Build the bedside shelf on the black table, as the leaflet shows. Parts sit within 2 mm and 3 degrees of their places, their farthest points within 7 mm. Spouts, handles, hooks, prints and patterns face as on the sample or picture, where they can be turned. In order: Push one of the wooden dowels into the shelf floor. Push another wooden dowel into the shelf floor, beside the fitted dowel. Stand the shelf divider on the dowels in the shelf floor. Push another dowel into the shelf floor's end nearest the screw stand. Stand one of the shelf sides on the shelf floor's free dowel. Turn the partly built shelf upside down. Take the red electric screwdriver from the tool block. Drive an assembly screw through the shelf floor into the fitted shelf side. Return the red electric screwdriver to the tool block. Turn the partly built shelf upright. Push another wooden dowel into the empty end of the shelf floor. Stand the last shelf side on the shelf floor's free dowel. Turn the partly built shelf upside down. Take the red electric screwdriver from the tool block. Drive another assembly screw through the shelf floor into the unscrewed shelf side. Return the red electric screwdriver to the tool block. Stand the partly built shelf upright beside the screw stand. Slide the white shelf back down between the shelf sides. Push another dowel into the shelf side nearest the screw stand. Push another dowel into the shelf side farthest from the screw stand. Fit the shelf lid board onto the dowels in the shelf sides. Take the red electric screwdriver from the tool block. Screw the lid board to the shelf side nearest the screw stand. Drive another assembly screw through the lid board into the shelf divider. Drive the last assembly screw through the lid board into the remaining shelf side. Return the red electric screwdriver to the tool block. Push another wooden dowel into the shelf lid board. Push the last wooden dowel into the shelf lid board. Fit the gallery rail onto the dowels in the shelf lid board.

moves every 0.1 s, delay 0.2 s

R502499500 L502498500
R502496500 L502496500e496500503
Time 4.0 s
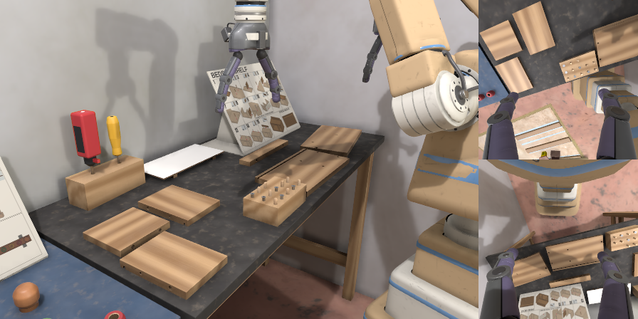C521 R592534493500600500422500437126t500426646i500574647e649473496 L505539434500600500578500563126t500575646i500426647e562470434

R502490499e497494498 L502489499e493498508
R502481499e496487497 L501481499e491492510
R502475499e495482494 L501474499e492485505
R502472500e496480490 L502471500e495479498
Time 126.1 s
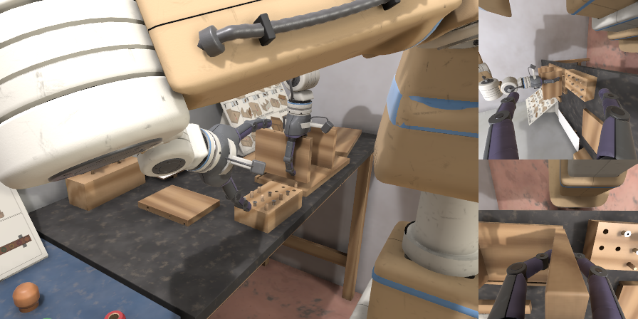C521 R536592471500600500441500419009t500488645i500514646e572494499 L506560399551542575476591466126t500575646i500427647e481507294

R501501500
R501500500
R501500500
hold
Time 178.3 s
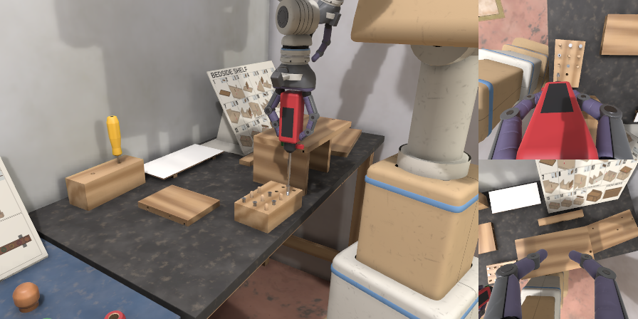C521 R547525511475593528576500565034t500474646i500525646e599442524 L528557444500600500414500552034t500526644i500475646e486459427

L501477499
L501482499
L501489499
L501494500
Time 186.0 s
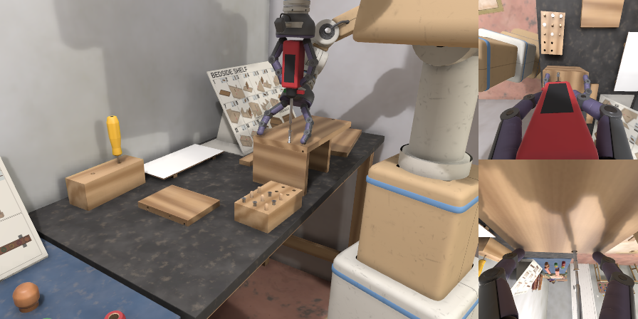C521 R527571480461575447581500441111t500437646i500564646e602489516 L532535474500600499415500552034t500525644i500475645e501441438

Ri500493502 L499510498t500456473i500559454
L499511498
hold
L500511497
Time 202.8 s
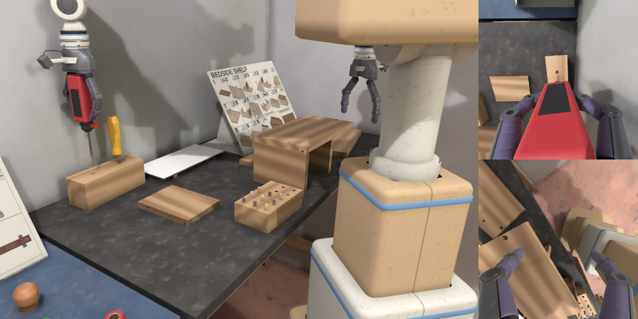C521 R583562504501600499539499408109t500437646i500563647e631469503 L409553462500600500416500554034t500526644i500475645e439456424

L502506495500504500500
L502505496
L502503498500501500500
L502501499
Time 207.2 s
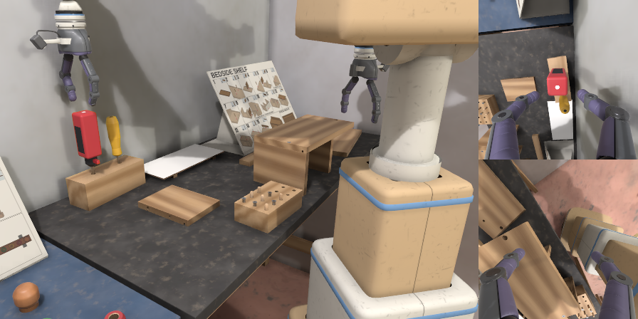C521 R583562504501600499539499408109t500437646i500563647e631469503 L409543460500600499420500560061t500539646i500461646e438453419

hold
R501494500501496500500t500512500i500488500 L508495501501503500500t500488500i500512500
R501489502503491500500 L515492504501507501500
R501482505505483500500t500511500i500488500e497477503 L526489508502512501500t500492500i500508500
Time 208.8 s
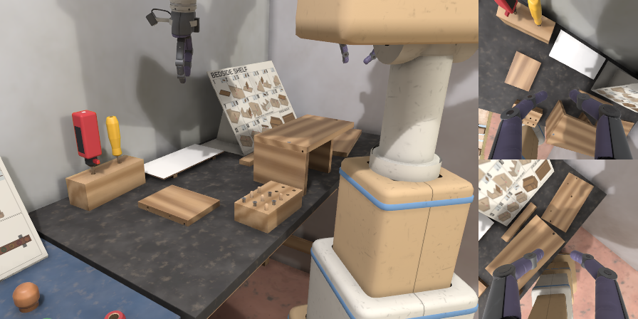C521 R582525518494593537599502513039t500471646i500526646e630431501 L472532484495598519519483597035t500526646i500475647e442445434

R501497500501498499500t500500501i500508502 L559491520503529507500e534487551
L560491521504529508500e544480551
Ri500514504 L558491520504528508500e550481546
L559491520503528509500e553486542
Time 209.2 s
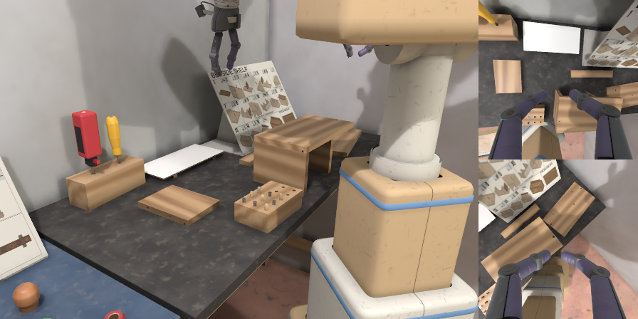C521 R582523518494592538598499519028t500476645i500520645e630429500 L496529493494596526559483579035t500526646i500475647e457439456

L558491519503528509500e554491535
L558491519503528509500e557489528
L556491519503527509500e560486521
L549492517503524509500e552488514
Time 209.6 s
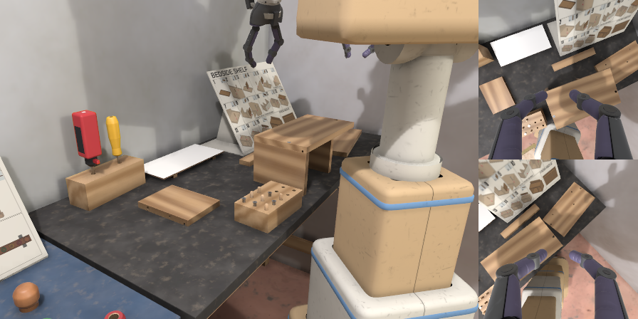C521 R582523518494592538598499518036t500474646i500526646e630429500 L523525503493594533590492544035t500526646i500475647e481433471

L541493513503519507500e540494509
L526495508502513504500e524499504
L515497505501508502500
L506498501
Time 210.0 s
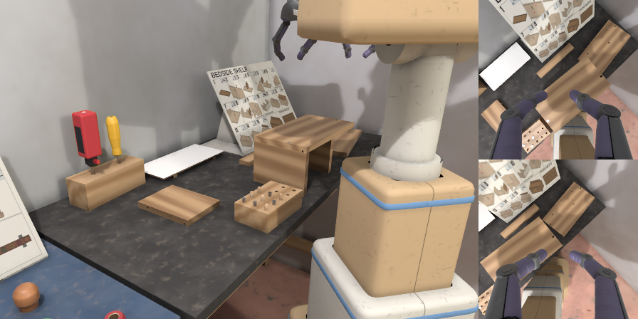C521 R582523518493592538598499518036t500474646i500526646e630429500 L538523509492592537598500520035t500526646i500475647e499429476

L502498499501501500500
hold
hold
hold
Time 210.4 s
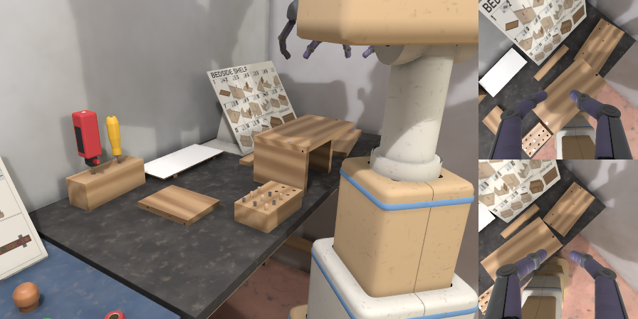C521 R582523518493592538598499518036t500474646i500526646e630429500 L539523509493592538598500518035t500526646i500475647e500429476

hold
L499499499
hold
L499499498
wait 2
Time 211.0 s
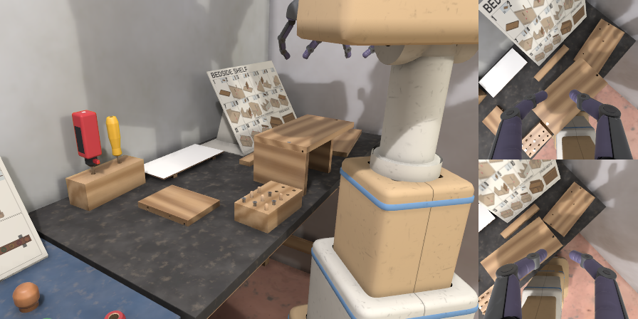C521 R582523518493592538598499518036t500474646i500526646e630429500 L538523510493592538598500518035t500526646i500475647e500429476

hold
B499499502
B497495510
B494488523
R502498498 B491482536
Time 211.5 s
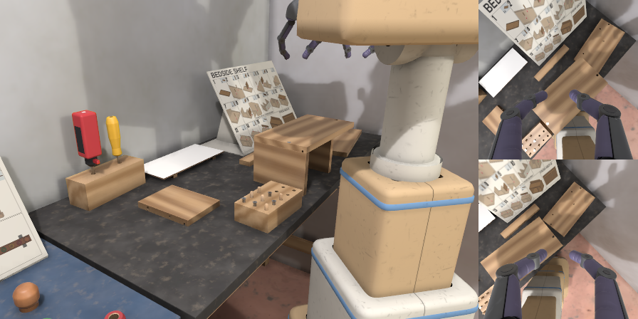C521 R582523518493592538598499519036t500474646i500526646e630429501 L538523509493592538598500519035t500526646i500475647e500429475

B488476547
B486471557
B484466566
B483463572
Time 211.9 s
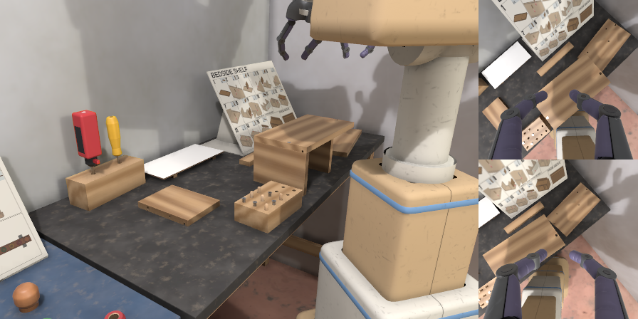C521 R579523515489592537595499530036t500474646i500526646e629429504 L537523501488592537595500530035t500526646i500475647e504429461

B481460578
B481460579
B481459581
B482461577
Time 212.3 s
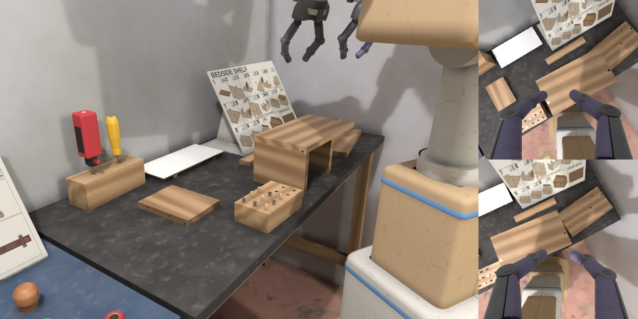C521 R574523508480592533585499552036t500474646i500526646e626429509 L537523484480592533585500552035t500526646i500475647e513429439

B482462574
B483464569
B485469561
B487474552
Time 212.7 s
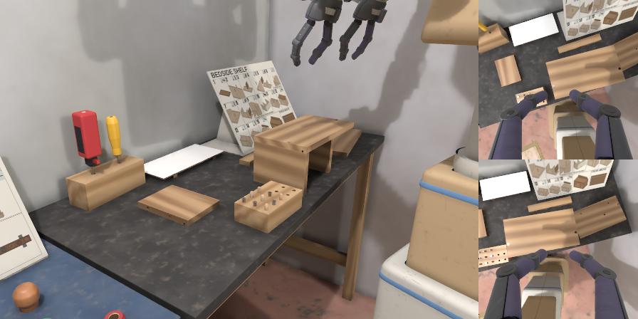C521 R572523502474592529573499568036t500474646i500526646e622429513 L540523471474592529574500568035t500526646i500475647e527429421

B489479541
B492485530
B495491518
hold
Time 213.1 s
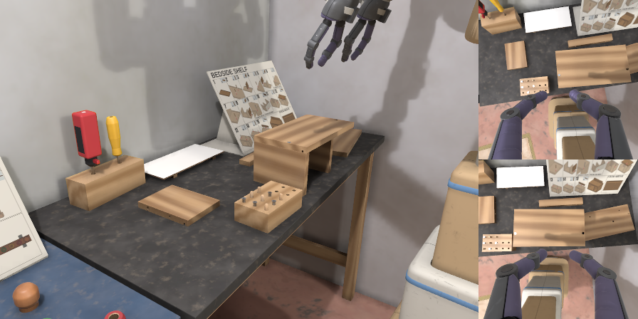C521 R571523497470592525563499578036t500474646i500526646e619429515 L544523462470592524563500577035t500526646i500475647e537429411

hold
hold
hold
hold
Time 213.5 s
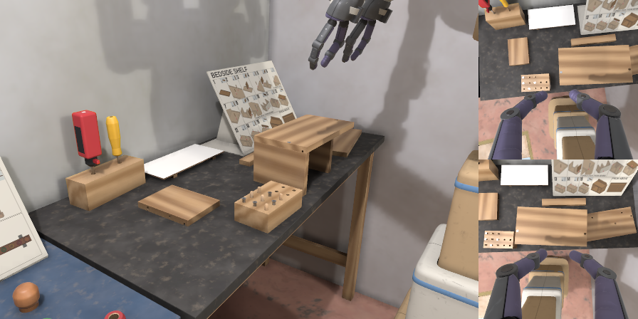C521 R571523497470592524562499579036t500474646i500526646e619429515 L544523461469592524562500579035t500526646i500475647e538429410

hold
R501501499 L501501499
R501507499e500515504 L501507499e496515499
R501514500e500525506 L501514499e495525498
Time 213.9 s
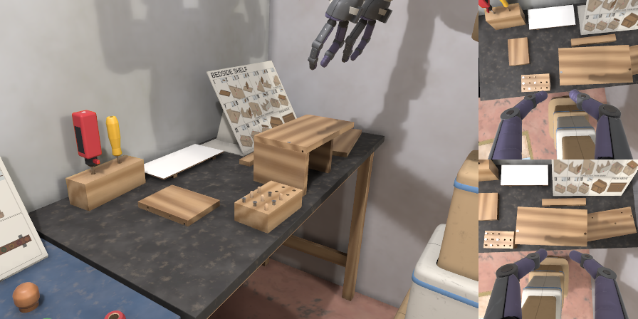C521 R571523497470592524562499579036t500474646i500526646e619430515 L544523461469592524562500579035t500526646i500475647e537430411

R501519500e500530505 L500519499e495530499
R501524499e499532504 L501524499e495533500
R501525499e499532504 L502526499e496534501
R502522499e499529503 L501522499e497530500
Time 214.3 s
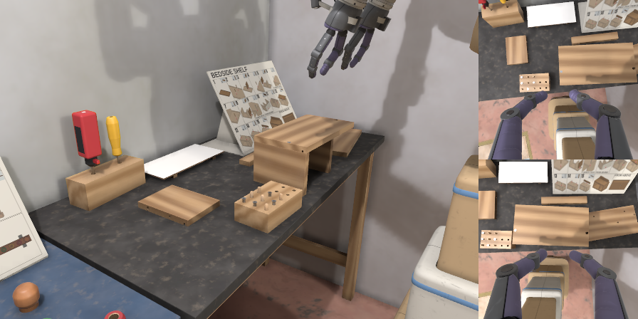C521 R571530497470592524562499579036t500474646i500526646e618441517 L544530461469592524562500579035t500526646i500475647e535441410

R501520500e500526503 L501519499e497526499
R501520499e500526502 L501520499e498526500
R501520499e500527502 L501521499e498527500
R501520499e500526502 L501520500e498527500
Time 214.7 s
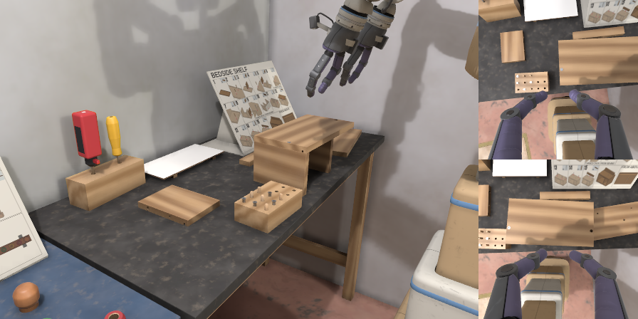C521 R571540497470592524562499579036t500474646i500526646e618452518 L544540461469592524562500579035t500526646i500475647e534453410

R501520500e500526502 L501520500e498526500
R501521499e500527503 L501521499e498527500
R502521499e500527503 L502521499e497528499
R501521499e500527503 L502520499e497528500
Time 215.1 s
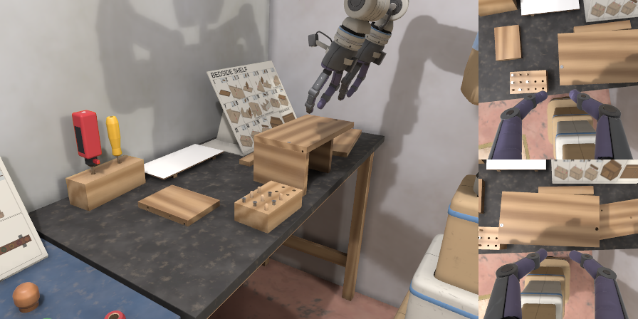C521 R571550497470592524562499579036t500474646i500526646e618464518 L544550461469592524562500579035t500526646i500475647e534464410

R501519499e500527503 L501519499e497527500
R501517499e500525503 L501517499e498525499
R501511500e501521502 L501512499e498521499
R501505499e501514502 Le498514499
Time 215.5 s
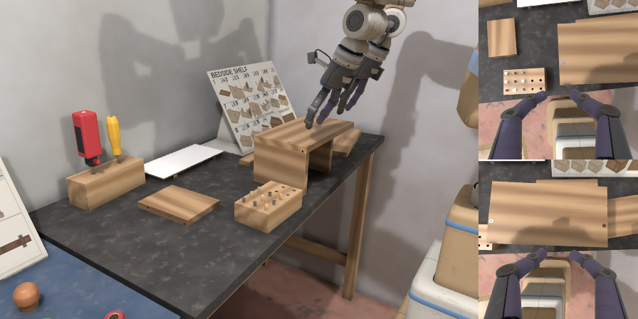C521 R571559497470592524562499579036t500474646i500526646e618474519 L544559461469592524562500579035t500526646i500475647e533475410

hold
R501499499
hold
hold
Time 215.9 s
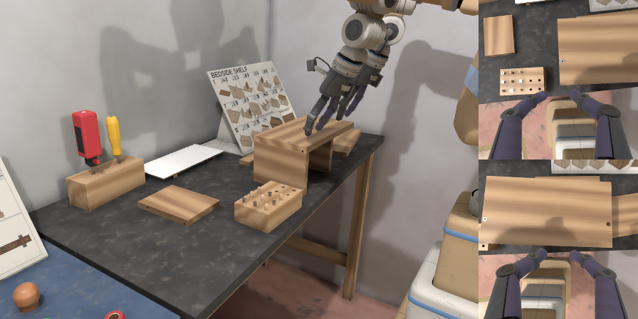C521 R571561497470592524562499579036t500474646i500526646e618477520 L544561461469592524562500579035t500526646i500475647e533478410

R503506500e500500501 L503506501e502501503
R506513501e500499500 L505514501e504501506
R507522502499500500500e499501500 L506523502500500499500e508502509
R508529502e499509501 L506529502e508505511
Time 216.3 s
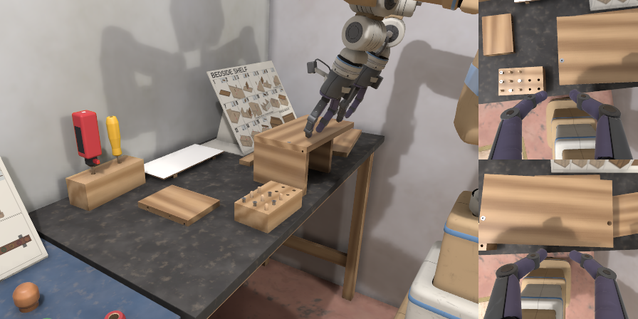C521 R572564497470592524562499579036t500474646i500526646e618477519 L545564461469592524562500579035t500526646i500475647e534478411

R507529502 L506529502e509507512
R506525502 L505525501e506510509
R504516501 L503516500500500500500e502509504
R502506499 L502506499e499508501
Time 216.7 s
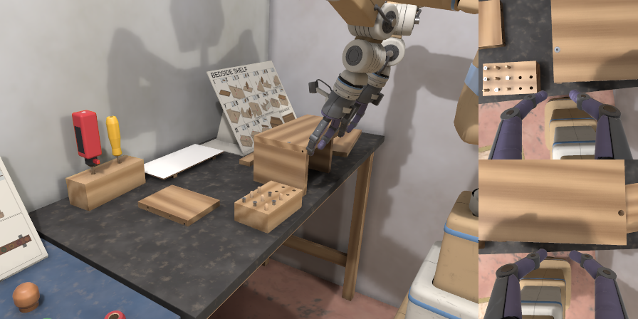C521 R574576498470592524562500579036t500474646i500526646e617482520 L547576462470592524562500579035t500526646i500475647e537480416

Le499504500
R501499499
hold
hold
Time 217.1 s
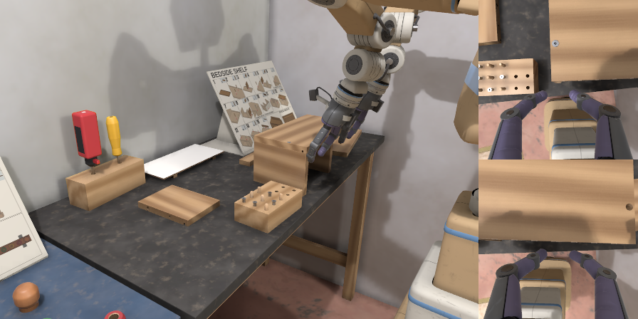C521 R575578498470592523562500579036t500474646i500526646e617484520 L547578462470593523562500579035t500526646i500475647e537482417

hold
R501499499
R500502499 L500502500
R500508500500500499500 L499508500
R498516501500500500500 L498517501
R497525503501500501500 L497525503501500501500
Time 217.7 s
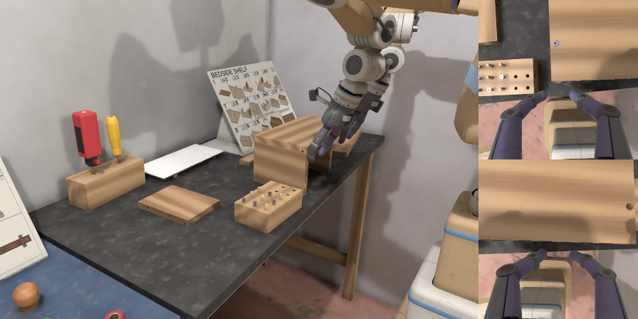C521 R574579498470592523562500579036t500474646i500526646e617485520 L547579463470592523562500579035t500526646i500475647e537484417

R494529504503500504500 L495529505503500503500
R493528506505500507500 L493528506505500506500
R491522507508500510500 L491523507508500510500
R489515509510500513500 L489515508510500513500
